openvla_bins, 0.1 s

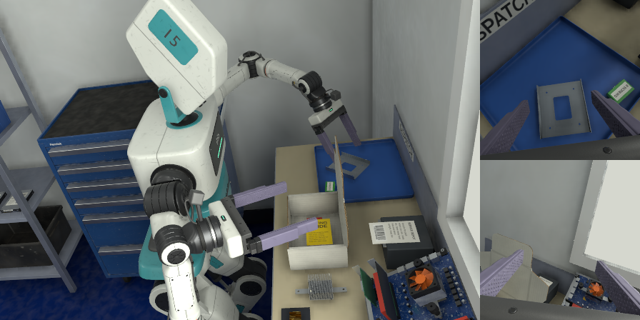R 112 92 916, 93 -27 24, 34 45 -82, 128. L 354 -28 1485, 50 85 18, -67 51 -53, 110. Base. Camera 946, -17 -81 -57

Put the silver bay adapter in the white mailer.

128 128 128 128 128 128 255 129 135 133 128 128 128 220 128 128 128
